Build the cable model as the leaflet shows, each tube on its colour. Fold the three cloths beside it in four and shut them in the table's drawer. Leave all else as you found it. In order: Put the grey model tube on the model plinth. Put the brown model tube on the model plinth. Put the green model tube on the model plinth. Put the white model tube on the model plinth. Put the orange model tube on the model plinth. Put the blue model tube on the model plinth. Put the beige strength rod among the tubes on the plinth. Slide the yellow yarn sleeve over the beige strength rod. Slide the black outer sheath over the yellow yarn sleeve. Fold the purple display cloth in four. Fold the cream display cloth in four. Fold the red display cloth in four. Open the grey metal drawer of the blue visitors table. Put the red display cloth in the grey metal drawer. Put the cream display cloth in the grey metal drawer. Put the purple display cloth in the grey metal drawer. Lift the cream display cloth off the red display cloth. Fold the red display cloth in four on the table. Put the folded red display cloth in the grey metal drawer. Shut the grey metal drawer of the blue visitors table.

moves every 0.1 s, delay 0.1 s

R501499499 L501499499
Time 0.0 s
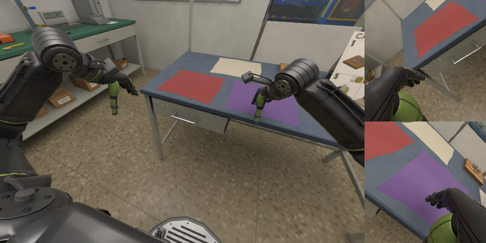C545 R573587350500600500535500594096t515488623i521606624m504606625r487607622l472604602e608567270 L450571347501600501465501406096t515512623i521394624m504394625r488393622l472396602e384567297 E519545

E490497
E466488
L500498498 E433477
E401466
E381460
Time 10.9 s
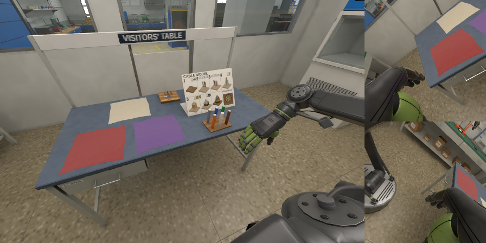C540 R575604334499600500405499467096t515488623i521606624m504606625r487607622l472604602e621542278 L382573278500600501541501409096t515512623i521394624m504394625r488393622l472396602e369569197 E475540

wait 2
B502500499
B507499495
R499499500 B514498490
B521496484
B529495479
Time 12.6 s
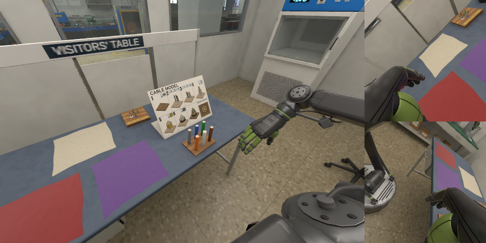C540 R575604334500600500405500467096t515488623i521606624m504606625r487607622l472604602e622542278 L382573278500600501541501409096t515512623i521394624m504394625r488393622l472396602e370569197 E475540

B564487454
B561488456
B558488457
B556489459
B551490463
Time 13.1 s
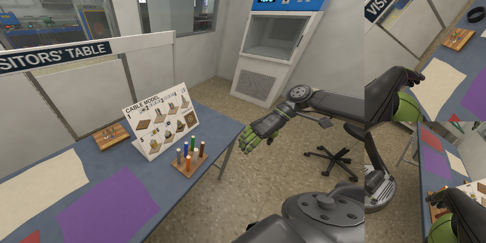C540 R575604334500600500405500467096t515488623i521606624m504606625r487607622l472604602e622542277 L382573278500600501541501409096t515512623i521394624m504394625r488393622l472396602e370569197 E475540

B546491467
B540492471
B534494475
B527495480
B521497485
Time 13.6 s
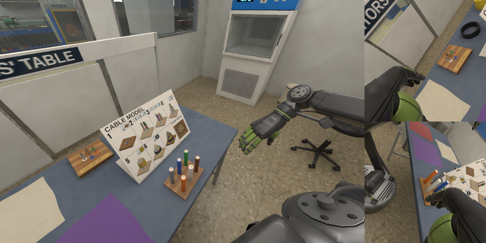C540 R575604333499600500405499467096t515488623i521606624m504606625r487607622l472604602e622542276 L382573278500600501541501409096t515512623i521394624m504394625r488393622l472396602e370568196 E475540

B513498490
B506499496
hold
hold
hold
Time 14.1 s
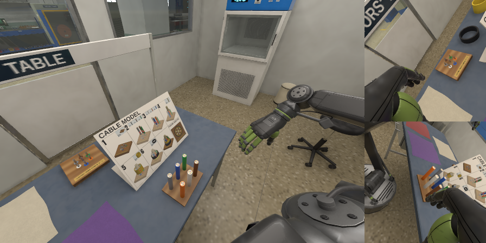C540 R575604334499600500405499467096t515488623i521606624m504606625r487607622l472604602e622542277 L382573278500600501541501409096t515512623i521394624m504394625r488393622l472396602e369569196 E475540

hold
hold
hold
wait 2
E507502
E530510
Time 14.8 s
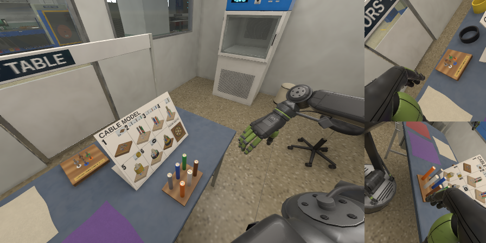C540 R574604334499600500405499467096t515488623i521606624m504606625r487607622l472604602e622542278 L382573278500600501541501409096t515512623i521394624m504394625r488393622l472396602e369569197 E475540

E561520
E589529
E599533
E589530
E560520
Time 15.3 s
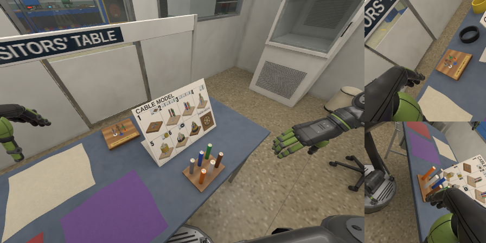C547 R607601301499600500400499504096t515488623i521606624m504606625r487607622l472604602e631540231 L407570318500600501505501400096t515512623i521394624m504394625r488393622l472396602e367566247 E496547

hold
hold
hold
hold
hold
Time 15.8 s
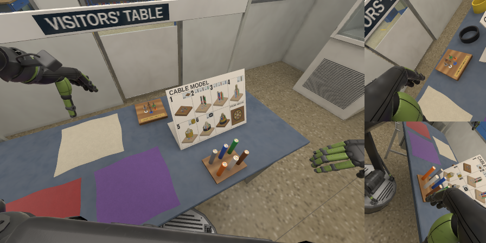C550 R617600284499600500402499519096t515488623i521606624m504606625r487607622l472604602e630539211 L422569332500600501490501401096t515512623i521394624m504394625r488393622l472396602e371565268 E505550

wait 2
Li499500500m500505500r500501500
Li497500500m500529496r500518501l500505503
Li496500500m501554477r500547490l503533506
Li495500500m502553460r502563461l507560489
Lm502532455r502545449l507558460
Lm501511470r502520460l502531454
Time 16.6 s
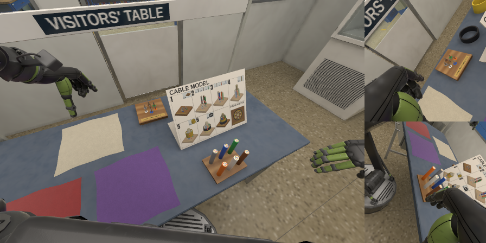C550 R617600284499600500402499519096t515488623i521606624m504606625r487607622l472604602e630539211 L422569332500600501490501401074t515512623i516395624m505451595r489452599l477444602e371565268 E505550

Ll501507470
Lr501501496
Lr500500495l501500496
hold
Lr500500498
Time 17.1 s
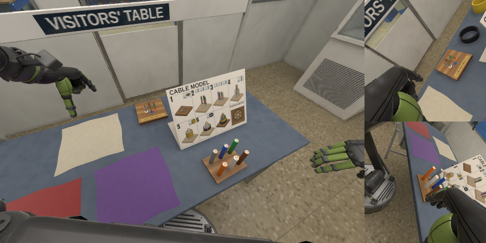C550 R617600284499600500402499519096t515488623i521606624m504606625r487607622l472604602e630539211 L422569332500600501490501401072t515512623i515395624m506456575r490460569l479462561e371565268 E505550

Lr500500498
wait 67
L500500499t500498501i500501501
L506501499500501500500t500499500
L512502498500502500500t500497501i500503501
L520505496500503500500
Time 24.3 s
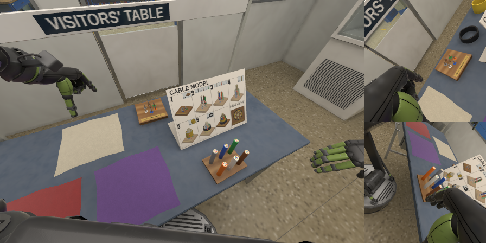C550 R617600284500600500402499519096t515488623i521606624m504606625r487607622l472604602e630539212 L424570332500600501489501401070t515511623i515397625m506456575r490460566l479461560e372566270 E505550

L527507495500504500500t500496501i500501500e508505516
L535508493500505500500t500493502i500505501m500500499l500499499e509506520
L540510492500506500500t500495500i500502500m501500500e512503523
L543511492500507500500i500500499e516504527
L543510492500507499500t500498499e517501527
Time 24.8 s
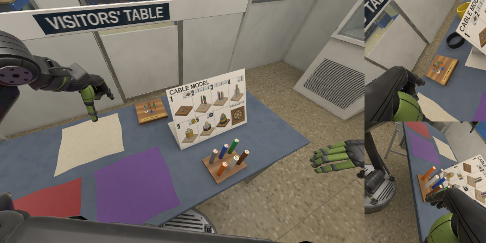C550 R617600284500600500402500519096t515488623i521606624m504606625r487607622l472604602e630539211 L441575328500600501480501402057t515503625i515406627m506456574r490460566l479461559e378569281 E505550

L543511491500507499500t500497499i500496498e518498527
L543511491500507500500t500495500i500502498m499500500e521497529
L543511491500507500500t500498500i500501499e522497529
L542511492500506499500t500491501i500502500m500500498r500499499e526497528
L542510492500506499500t500495500i500498499m501500500r500500501e528501528
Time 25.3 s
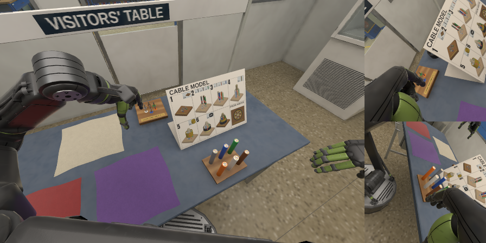C550 R617600284499600500402499519096t515488623i521606624m504606625r487607622l472604602e629539211 L465581324500600501467500405052t516499624i515408626m506456574r490460566l478460559e390568296 E505550

L542510491500507499500t500495500i500507499m500500501r500500501e531497527
L542511491500507500500t500497500i500506499m500500501r500500501e533498526
L542511491500507500500t500496500i500509499e536503524
L542511492500507499500i500504500e539507521
L542511492500506499500t500497500i500505500e540508519
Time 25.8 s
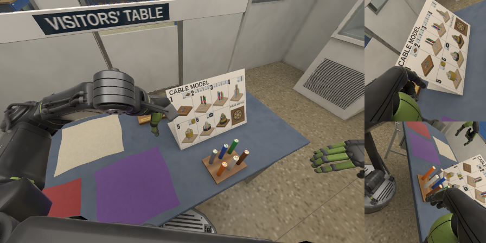C550 R617601284499600500402499519096t515488623i521606624m504606625r487607622l472604602e629539211 L488587319500600500456500410040t516491625i515416625m506456574r490460566l478460559e409569310 E505550

L541512492500507500500t500497500i500505500
L540514492500507500500t499497500
L539518492500507499500t500497500i500505500
L538520493500506499500t500497500
L536524493500506499500t500496500
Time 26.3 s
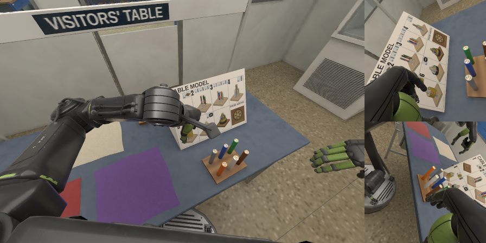C550 R617600284499600500402499519096t515488623i521606624m504606625r487607622l472604602e629538211 L510595315500600500445499417033t515487625i515423625m507456574r490460566l478460559e429574315 E505550

L534527494501506499500t500496500
L529526495501506499500t500494499i500507499m500500499r500500499
L524523496500505500500t501490498i501511498m500500497r500500497l500500498
L519520497500504500500t500499500i500499500m499500500r500499500l500501501e515507498
L516516498500503499500m500500501r500500501e511504499
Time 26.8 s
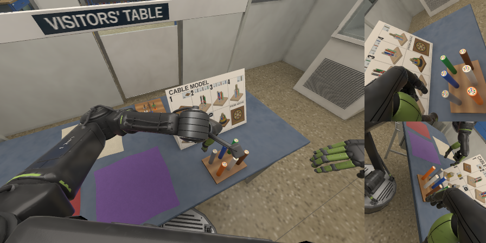C550 R616600284499600500402499519096t515488623i521606624m504606625r487607622l472604602e629538211 L526608313499600500437499422022t515480624i516430625m507456573r490460565l478460559e438580315 E505550

L512512498501502499500t499505501m500500502e508505499
L508508498500502499500
L503503499
L500501499
hold
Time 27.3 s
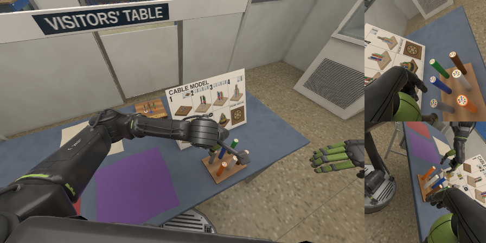C550 R616600284499600500402499519096t515488623i521606624m504606625r487607622l472604602e629538211 L532614312500600499434500425027t515482624i515425625m506456574r490460566l478461560e442582314 E505550

hold
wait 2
L498498499
L497497498
hold
L499499499
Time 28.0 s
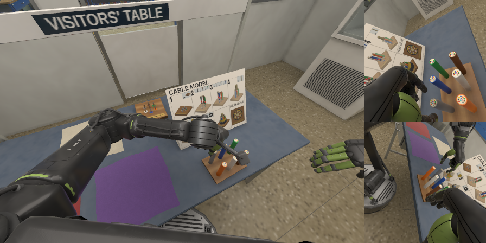C550 R616600284499600500402499519096t515488623i521606624m504606625r487607622l472604602e629538211 L532614312500600499434500425027t515483624i515424625m506456574r490460566l478461560e442582314 E505550

hold
hold
L499501499t500499500
L499503499t500498500
L499506499501500500500t500494499i500505499m500500499r500500499l501499499
L499508500t500498500i500502500m499500500r500499500l501500500
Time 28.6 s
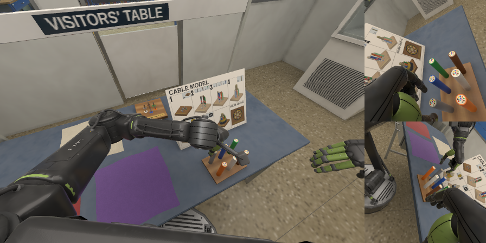C550 R616600284499600500402499519096t515488623i521606624m504606625r487607622l472604602e629538211 L532615312500600500434500425026t515481624i515425625m506456574r490460566l478461560e442583314 E505550

L500509500t500495500i500505500m500500499r500500499l500500499
L500510500t500502500i500498500m500500501r500500501l500500501
L499509499t500496499i500505499m500500499r500500499l500500499
L499507499t500501500i499500500m500500501r500500501l501500500
L500505499
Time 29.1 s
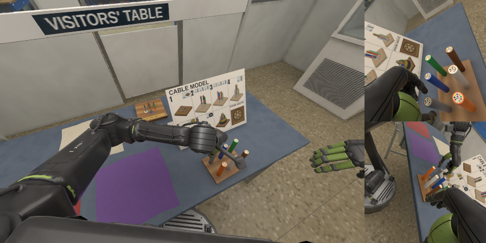C550 R616600284499600500402499519096t515488623i521606624m504606625r487607622l472604602e629538211 L532620312500600500434500425021t515478624i516428625m506456574r490460566l479461560e441585313 E505550

L500503500
hold
hold
Lt500495500i500504500
hold
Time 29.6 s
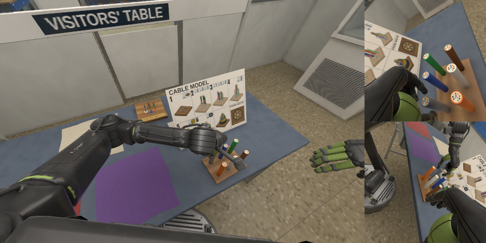C550 R616600284499600500402499519096t515488623i521606624m504606625r487607622l472604602e629538211 L533622312500600500434500425020t515478624i515428625m506457574r490460566l479461559e441586312 E505550

Li500505500
Lt500496500i500505500
Lt500497500i500505500
Lt500497500i500505500
Lt500497500i501505500
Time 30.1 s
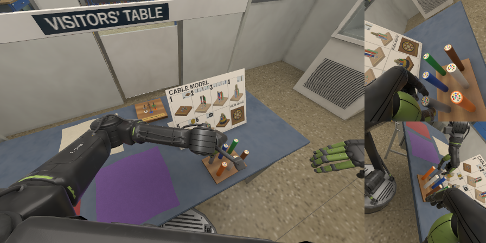C550 R616600284499600500402499519096t515488623i521606624m504606625r487607622l472604602e629538211 L533622312500600500434500425010t515471624i515436625m506457574r490460566l479461559e441586312 E505550

Lt500496500i501505500
Li501505500
Lt500497499i500504499m500500499r500500499
Lt501491497i501510496m500500497r500500497l500500498
Lt501484495i502515494l500500497
Lt501483494i502515494m500500497r500500497
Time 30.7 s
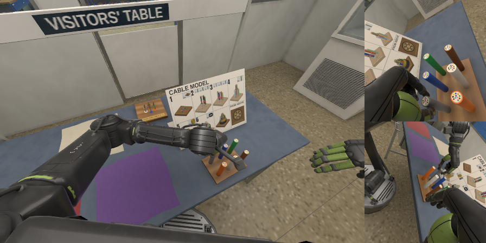C550 R616600284499600500402499519096t515488623i521606624m504606625r487607622l472604602e629538211 L533622312500600500434500425007t515470624i516440625m506456573r490460565l479461558e441586312 E505550

Lt501483495m500500497r500500497l501500497
Lt502483495m500500497r500500497
Lt502484495i503515495m500500497r500500497l501499498
Lm500500497r500500497l500500498
hold
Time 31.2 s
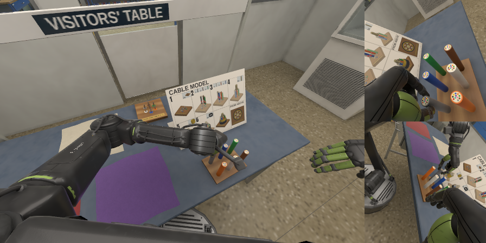C550 R616600284499600500402499519096t515488623i521606624m504606625r487607622l472604602e629538211 L533622312500600500434500425006t515469624i516440625m506456569r490460560l479461555e441586312 E505550

Lm500500497r500499497l500500498
hold
L499497499m500500497
L499494499r499499499l500499499
L499491499
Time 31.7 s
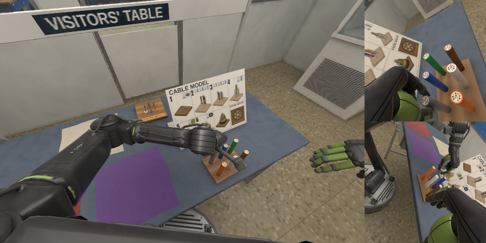C550 R616600284499600500402499519096t515488623i521606624m504606625r487607622l472604602e629538211 L533622312500600500434500425006t515469624i517439625m506456565r491459557l479461552e441586312 E505550

L499488499t503484495m500499498r499499499l500499499
L499485499
L499483499
L499482500r500498499l500499499
L499482499
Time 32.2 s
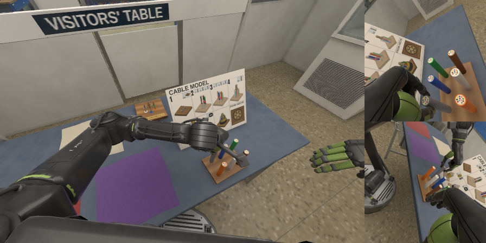C550 R616600284499600500402499519096t515488623i521606624m504606625r487607622l472604602e629538211 L533614312500600500434500425007t516469624i517439625m506455562r490458556l478459551e443583314 E505550

L499484499
L499486499
L499488499
L499490499
L499492499e503491503
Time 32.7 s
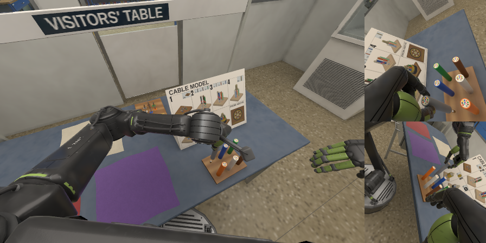C550 R616600284499600500402499519096t515488623i521606624m504606625r487607622l472604602e629538211 L532607312500600500434500425007t516469624i517439625m506455562r490457556l478458550e444579315 E505550

L499494500e502493502
hold
hold
hold
L492499498
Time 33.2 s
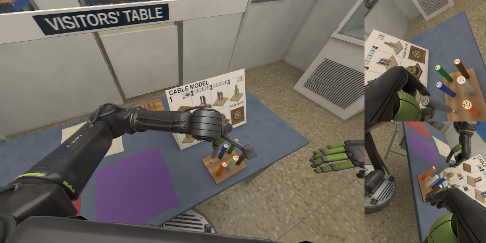C550 R616601284499600500402499519096t515488623i521606624m504606625r487607622l472604602e629539211 L533606312500600500434500425007t516469624i517439625m506455562r490457556l478458550e444578316 E505550

L484498497500498500500
L474497496500497500500
L466497495500496500500
L458497494500495500500
L452496494500495500500
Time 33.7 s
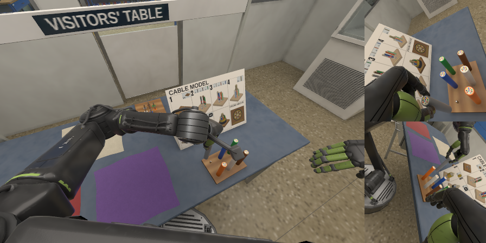C550 R616601284499600500402499519096t515488623i521606624m504606625r487607622l472604602e629538211 L520605311500600500438500422007t516469624i517439625m506455562r490457556l478458550e432579314 E505550

L449496496500495501500
L448496499500494501500e451494487
L449497505499493500500
L450497512499493500500
L452498518500493501500t503484495
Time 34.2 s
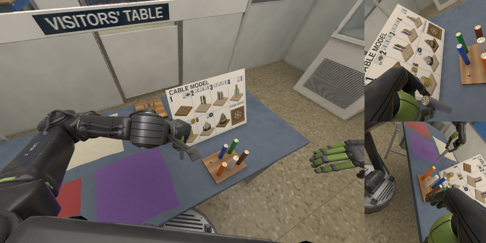C550 R617600284499600500402499519096t515488623i521606624m504606625r487607622l472604602e629539211 L494604312500600500447500415007t516469624i517439625m506455562r490457556l478458550e405577305 E505550

L455499523500492501500
L458499529500491500500
L460499533500492500500
L463499535500492500500
L464499537500492500500
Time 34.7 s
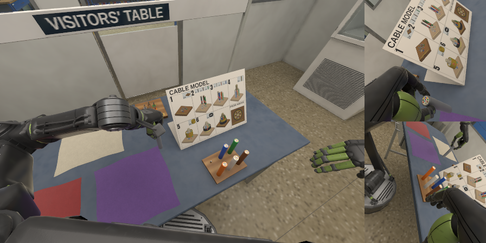C550 R617600284499600500402499519096t515488623i521606624m504606625r487607622l472604602e629539211 L472603327500600500460500408007t516469624i517439625m506455562r490457556l478458550e386572292 E505550

L465499537501492500500
L465500538501492500500e489491489
L466500539501492500500
L469500540500492500500
L472501543500492501500
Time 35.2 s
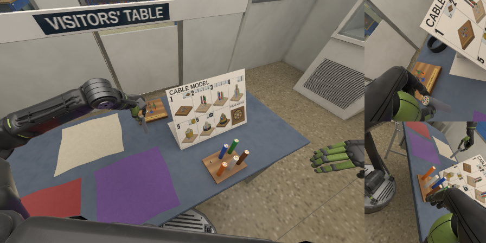C550 R617600284499600500402499519096t515488623i521606624m504606625r487607622l472604602e629539211 L454604348500600500474500403007t516469624i517439625m506455562r490457556l478458550e382568287 E505550

L476501545501493501500
L481502546501495500500
L485503548501496500500
L490504548501497500500
L493504548501497500500e524500524
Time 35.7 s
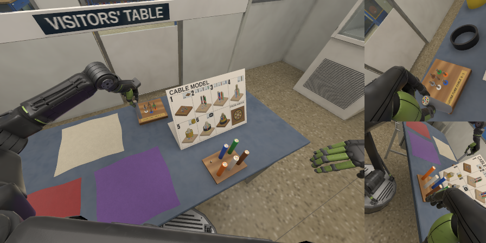C550 R617600284499600500402499519096t515488623i521606624m504606625r487607622l472604602e629539211 L445605371500600499483499401007t516469624i517439625m506455562r490457556l478458550e387569293 E505550

L496504544
L497503538501498500500
L498503531501498501500
L498501526501498501500
L499501519
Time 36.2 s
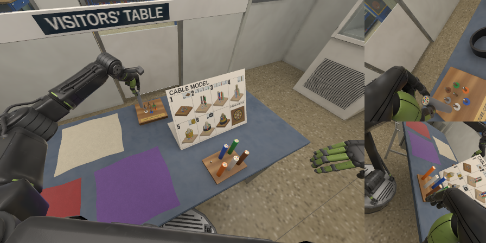C550 R617601283499600500402499519096t515488623i521606624m504606625r487607622l472604602e629538211 L442608395499600499488499401007t517469624i517439625m506455562r490457556l478458550e402569306 E505550

L499500513
L499500506501499500500
hold
L500499499501500500500
hold
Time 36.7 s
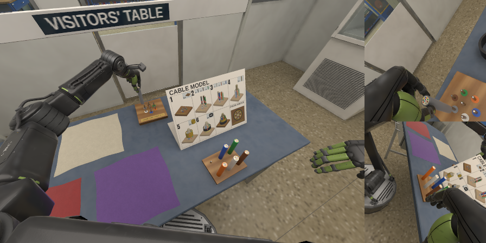C550 R617601283499600500402499519096t515488623i521606624m504606625r487607622l472604602e629538211 L442608400499600500489500401007t517469624i517439625m506455562r490457556l478458550e405569307 E505550

hold
L500500500
L501500500
L502501500500500499500
L502502500
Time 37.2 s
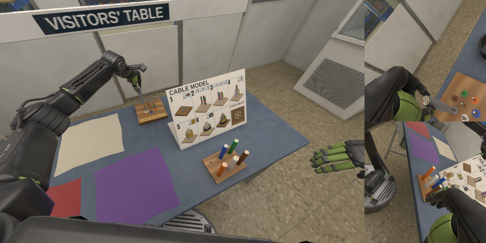C550 R617601283499600500402499519096t515488623i521606624m504606625r487607622l472604602e629538211 L443608400499600500489500401007t517469624i517439625m506455562r490457556l478458550e406569308 E505550

L501503500
L500504499
L499504499
L499504499
L499504499
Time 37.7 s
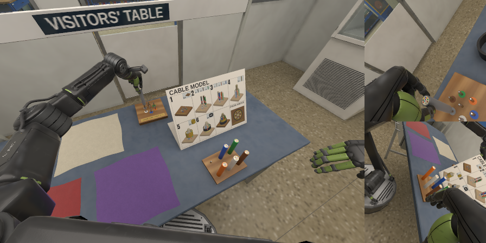C550 R617601283499600500402499519096t515488623i521606624m504606625r487607622l472604602e629538211 L444611401500600500489500401007t517469624i517439625m506455562r490457556l478458550e406571308 E505550

L499504499
L499503499
L499502499
hold
hold
